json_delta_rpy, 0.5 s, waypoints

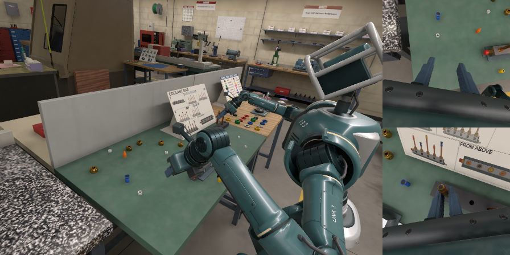R 596 -319 120, 55 33 -76, 53 -85 2, 11. L 400 409 207, 58 -21 -79, -34 -94 0, 45. Base. Camera 116 829 586, 46 -78 -42, -83 -54 10

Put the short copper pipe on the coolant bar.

{"right": {"position": {"x": -105.0, "y": 132.4, "z": 21.2}, "rotation": {"roll": 0.1, "pitch": 0.1, "yaw": 18.4}, "grip": 0.00}, "base": {"forward": -0.1, "left": 0.2, "turn_left": 0.0}}
